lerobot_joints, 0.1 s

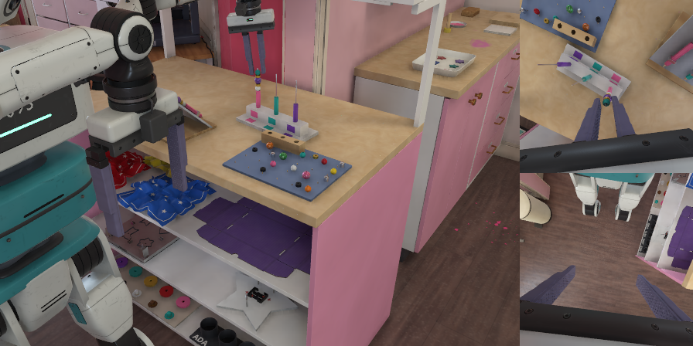R joints 113 7 -87 93 -67 94 -93, 371 37 235, 0 0 -100, 0 100 0, 128. L joints 73 124 -74 66 -79 90 -118, 74 781 167, 10 5 -99, -88 -47 -11, 23. Torso joints 377. Base. Camera 853 -380 665, -47 71 -52, 84 55 -1
{"right_j1.pos": 112.9, "right_j2.pos": 7.2, "right_j3.pos": -87.2, "right_j4.pos": 92.5, "right_j5.pos": -67.0, "right_j6.pos": 94.4, "right_j7.pos": -93.2, "right_grip.pos": 100, "left_j1.pos": 73.4, "left_j2.pos": 124.1, "left_j3.pos": -74.0, "left_j4.pos": 66.0, "left_j5.pos": -79.3, "left_j6.pos": 90.1, "left_j7.pos": -118.2, "left_grip.pos": 18, "t1.pos": 377.3, "forward.pos": 0.0, "left.pos": 0.0, "turn_left.pos": 0.0}

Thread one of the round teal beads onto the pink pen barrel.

{"right_j1.pos": 112.9, "right_j2.pos": 7.2, "right_j3.pos": -87.2, "right_j4.pos": 92.5, "right_j5.pos": -67.0, "right_j6.pos": 94.4, "right_j7.pos": -93.2, "right_grip.pos": 100, "left_j1.pos": 73.4, "left_j2.pos": 124.1, "left_j3.pos": -74.0, "left_j4.pos": 66.0, "left_j5.pos": -79.3, "left_j6.pos": 90.1, "left_j7.pos": -118.2, "left_grip.pos": 23, "t1.pos": 377.3, "forward.pos": 0.0, "left.pos": 0.0, "turn_left.pos": 0.0}
